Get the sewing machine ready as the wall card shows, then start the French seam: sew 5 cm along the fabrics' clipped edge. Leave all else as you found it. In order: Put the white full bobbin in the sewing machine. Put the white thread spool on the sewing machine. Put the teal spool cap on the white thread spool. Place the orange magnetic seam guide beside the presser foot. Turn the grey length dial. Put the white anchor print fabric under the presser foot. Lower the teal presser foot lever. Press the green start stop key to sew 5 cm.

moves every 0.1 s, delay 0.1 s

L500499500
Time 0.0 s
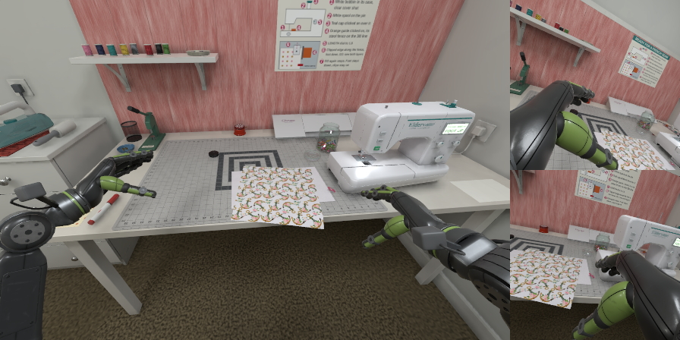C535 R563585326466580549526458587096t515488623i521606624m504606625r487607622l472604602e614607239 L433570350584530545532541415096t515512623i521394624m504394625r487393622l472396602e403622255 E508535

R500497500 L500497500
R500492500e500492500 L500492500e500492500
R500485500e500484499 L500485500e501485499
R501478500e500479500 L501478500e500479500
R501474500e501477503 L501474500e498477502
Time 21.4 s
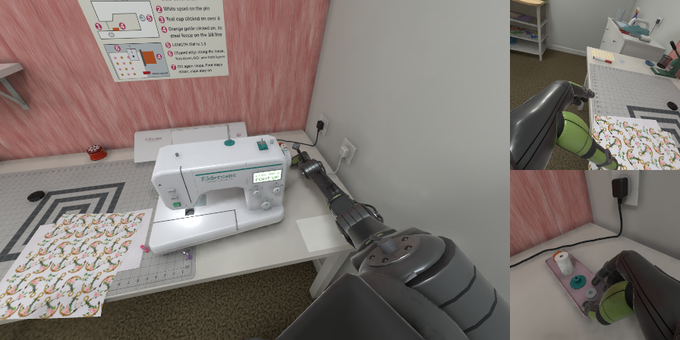C542 R543652436449568552566492575016t515525625i515569625m506543575r490540567l479540559e565607319 L356607273466562571590500543096t515512623i521394624m504394625r487393622l472396602e429630203 E465542

hold
Rt500506500i500495500
hold
Ri500495500
Rt500505500i500495500
Rt500505500i500495500
Rt500501500i500499500
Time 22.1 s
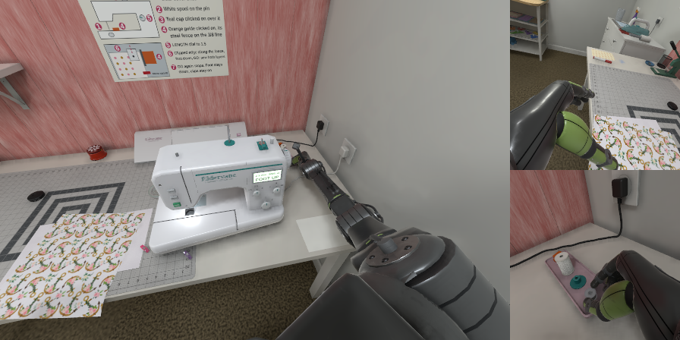C542 R543652436449568553566492574007t515531625i515563626m506543575r490540567l479540559e565607319 L356607273466562571590500543096t515512623i521394624m504394625r487393622l472396602e429630203 E465542

Rt500505498i501495498m500500499r500500499
Rt500509497i501491497m500500497r500500497l500500498
Rt501512496i502489496
Rm500500497r500500497l501500497
Rt501512497i502489497m500500497r500500497
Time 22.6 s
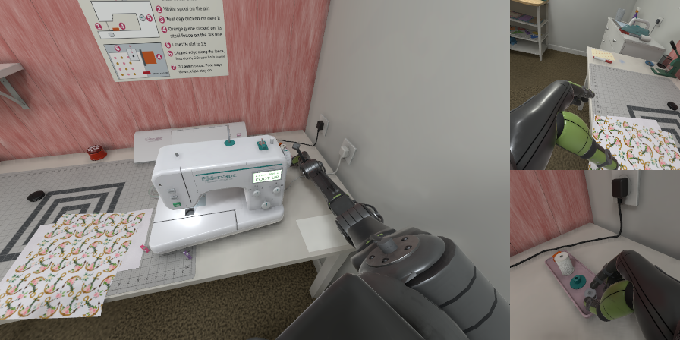C542 R543652436449568553566492574005t515532624i516562625m506543572r490540564l478540557e565607319 L356607273466562571590500543096t515512623i521394624m504394625r487393622l472396602e429630203 E465542

Rt501511497m500500497r500500497l501501498
Rt501509498i501491498m500500497r500500497l500500498
Rt500505498i500494498m500500497r500500497l500500498
Rt500504499i500495499m500500497l500500498
Rr500501499l500501499
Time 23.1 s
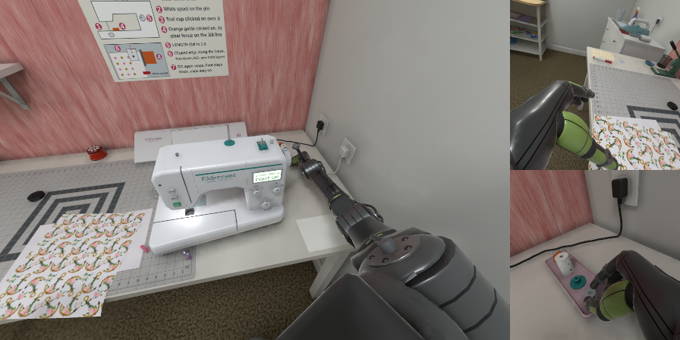C542 R543652436449568553566492574006t515532624i515562625m507544568r490540560l479540554e565607319 L356607273466562571590500543096t515512623i521394624m504394625r487393622l472396602e429630203 E465542

hold
Rr500502500
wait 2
R499494499
R500487498
R502476495t501507499i501495499e517496496
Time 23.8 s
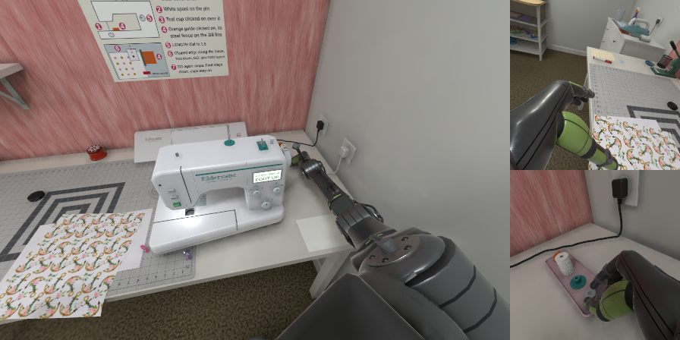C542 R543651436449568552566492575005t515532624i515561626m507544566r490542559l479541553e565607319 L356607273466562571590500543096t515512623i521394624m504394625r487393622l472396602e429630203 E465542

R504468490499500501500t500504499i500497499
R507467478499499501500t500504499i501496499m500501500
R507470466499498501500t499501501i500499501m500500508r500498507l500498506
R504476458498498502500
R501482454498498502500t500500501i500499501
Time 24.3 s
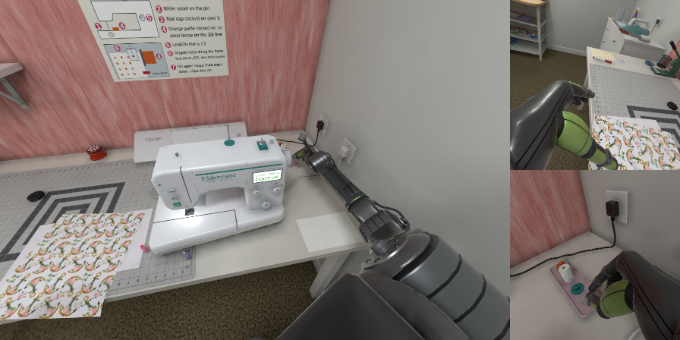C542 R546637427448568551566494575000t516540623i517555624m507544567r490541560l479540554e579606311 L356607273466562571590500543096t515512623i521394624m504394625r487393622l472396602e429630203 E465542

R500486452499498501500t500503500i500496500e531497467
R500489459499498501500t500504500
R500494479t500502499i500498499
Rt500507498i501493498m500500498r500501498l501500499
Rt500505498i501495498m500500497r500500497l501500497
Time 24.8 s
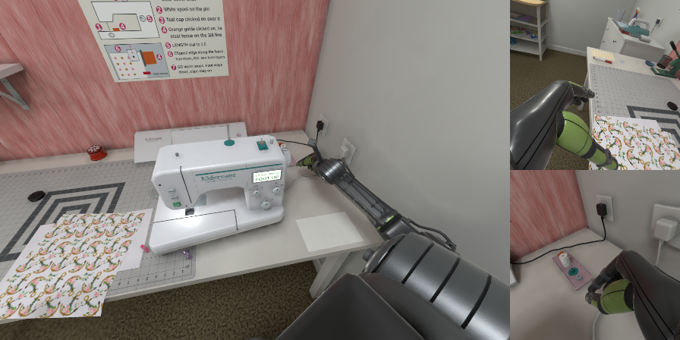C541 R546630407445568548564497577000t515541624i516553626m507543574r490540566l478539559e593605298 L356607273466562571590500543096t515512623i521394624m504394625r487393622l472396602e428630203 E465542

R499500501500501500500t500504499r500500498l501500498
R499504506500503499500t500499500i500501500m500500499
R498510514500506498500t500490500i499509500m500500502r500500502l500500501
R496518525500511498500t500486500i498514500m500500503l500500502
R495524533500514497500t500487500
